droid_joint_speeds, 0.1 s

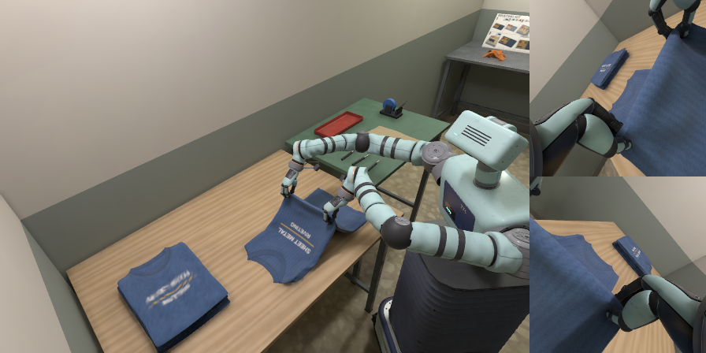R joints 75 61 -47 73 111 -75 5, 657 -270 143, 0 0 -100, 77 64 1, 0, tips 15 34 103, 19 47 105, 4 47 105. L joints 109 12 -78 78 104 -125 154, 519 -106 144, 1 2 -100, -92 -40 -1, 3, tips 12 -25 105, 18 -40 105, 3 -41 105. Torso joints 188. Base. Camera 730 749 1027, 2 -80 -61, -100 3 -7

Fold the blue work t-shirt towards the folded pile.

[0.20, 0.01, 0.02, -0.06, 0.13, -0.19, 0.10, 1.00, 0.000, 0.000, 0.000, 0.000, 0.000, 0.000, 0.000, 0.000, 0.000, 0.17, 0.13, 0.08, 0.07, 0.16, -0.09, -0.11, 1.00, 0.000, 0.000, 0.000, 0.000, 0.000, 0.000, 0.000, 0.000, 0.000, 0.000, 0.000, 0.000, 0.00]
